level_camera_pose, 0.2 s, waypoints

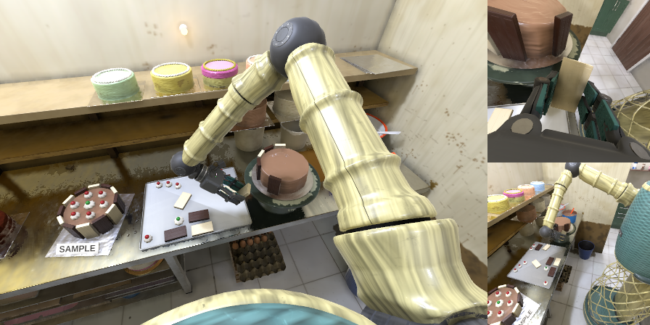R -20 634 503, 80 60 -8, -10 0 -100, 46. Base. Camera 1641, 0 69 73, 100 0 0
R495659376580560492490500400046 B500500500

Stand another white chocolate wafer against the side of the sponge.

R497657376587550502502500400039
